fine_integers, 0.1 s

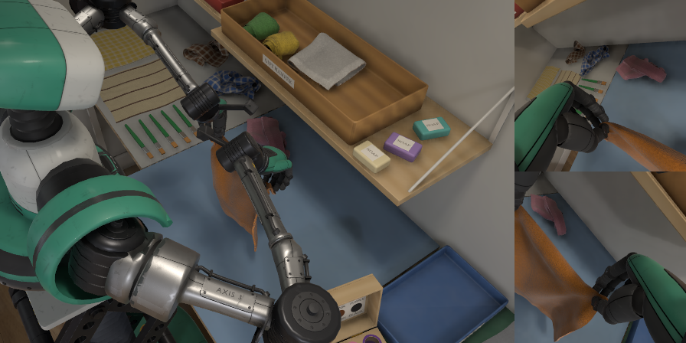R 396 -78 252, 0 -1 -100, 95 31 0, 2, tips 15 42 123, 21 58 125, 4 59 126, -13 53 122, -28 55 110. L 396 115 248, 1 0 -100, -62 -78 -1, 0, tips 16 -43 122, 20 -58 125, 4 -58 125, -12 -54 122, -27 -56 109. Base. Camera -26 -653 1092, 38 55 -75, 83 -56 1
39620,-7803,25229,18454,25362,-45,205,1454,4182,12261,2072,5838,12523,383,5936,12577,-1275,5292,12193,-2759,5503,10959,39572,11506,24773,-29636,10317,-119,0,1562,-4308,12201,2046,-5791,12487,429,-5826,12473,-1224,-5396,12195,-2709,-5587,10884,0,0,0

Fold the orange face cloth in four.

42171,-7836,25393,18461,25348,-42,0,1710,5314,11843,2039,5022,12245,473,5417,12357,-1276,5287,12194,-2771,5585,10960,42262,11496,25037,-29628,10404,-125,0,1696,-5251,11835,2059,-5068,12281,425,-5604,12333,-1225,-5390,12197,-2702,-5584,10885,9,-4,-1
